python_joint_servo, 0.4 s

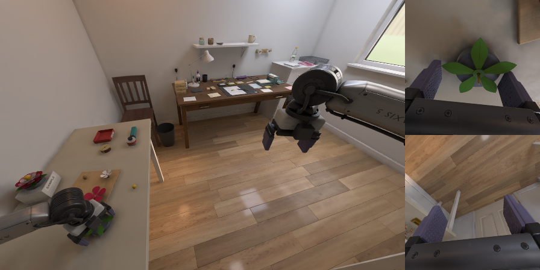R joints 119 36 -103 87 -67 97 -131, 555 -207 339, 0 0 -100, 0 -100 0, 94. L joints 101 79 -122 120 -99 71 -68, 385 415 28, 0 0 -100, 94 -33 0, 94. Torso joints 372. Base. Camera 245 8 612, 77 7 -63, 9 -100 0
right.servo_j([2.085, 0.633, -1.791, 1.511, -1.167, 1.688, -2.285])
right.gripper.move(0.094)
left.servo_j([1.761, 1.382, -2.124, 2.099, -1.730, 1.239, -1.179])
left.gripper.move(0.094)
torso.move(0.372)
base.move(0.000, 0.000, 0.000)

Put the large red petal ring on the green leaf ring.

left.servo_j([1.804, 1.405, -2.080, 2.113, -1.685, 1.313, -1.208])
